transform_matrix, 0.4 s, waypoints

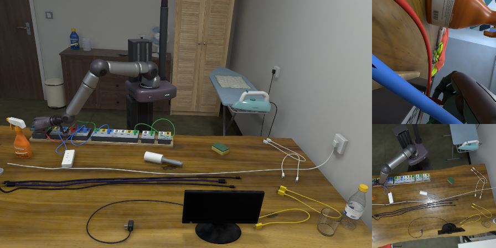R -49 -690 817, -84 -30 -45, 29 -95 8, 0, tips 13 36 106, 18 56 109, 7 45 63, -11 43 56, -22 41 51. Base. Camera 1701 -741 1647, -76 49 -43, 51 86 7
matrix: 0.457 0.293 -0.840 -0.049 0.063 -0.953 -0.298 -0.690 -0.887 0.083 -0.454 0.817; gripper: 0.000; thumb: 0.013 0.036 0.106; index: 0.018 0.056 0.109; middle: 0.007 0.045 0.063; ring: -0.011 0.043 0.056; little: -0.022 0.041 0.051
base: 0.000 0.000 0.000

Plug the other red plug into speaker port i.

matrix: 0.454 0.292 -0.842 -0.044 0.068 -0.953 -0.294 -0.688 -0.888 0.076 -0.453 0.817; thumb: 0.019 0.046 0.100; index: 0.021 0.046 0.101; middle: 0.007 0.045 0.067; ring: -0.010 0.041 0.059; little: -0.021 0.040 0.054
